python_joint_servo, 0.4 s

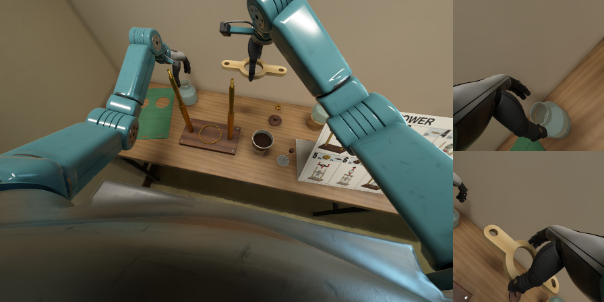R joints 73 -2 -52 77 21 -97 51, 592 19 1032, 0 0 -100, 100 0 0, 85, tips 16 -3 124, 21 97 126, 4 97 125. L joints 51 19 -10 66 25 -71 -6, 657 315 894, 1 0 -100, -99 11 0, 76, tips 15 -2 124, 21 -92 125, 4 -93 125. Torso joints 315. Base. Camera 126 12 1349, 43 9 -90, 20 -98 0
right.servo_j([1.278, -0.036, -0.905, 1.346, 0.374, -1.695, 0.894])
right.gripper.move(0.085)
right.move_thumb(0.016, -0.003, 0.124)
right.move_index(0.021, 0.097, 0.126)
right.move_middle(0.004, 0.097, 0.125)
left.servo_j([0.883, 0.336, -0.171, 1.159, 0.438, -1.242, -0.098])
left.gripper.move(0.076)
left.move_thumb(0.015, -0.002, 0.124)
left.move_index(0.021, -0.092, 0.125)
left.move_middle(0.004, -0.093, 0.125)
torso.move(0.315)
base.move(0.000, 0.000, 0.000)

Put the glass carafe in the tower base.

right.gripper.move(0.070)
right.move_thumb(0.016, 0.017, 0.125)
right.move_index(0.021, 0.084, 0.126)
right.move_middle(0.004, 0.090, 0.125)
left.servo_j([0.855, 0.324, -0.173, 1.099, 0.437, -1.158, -0.120])
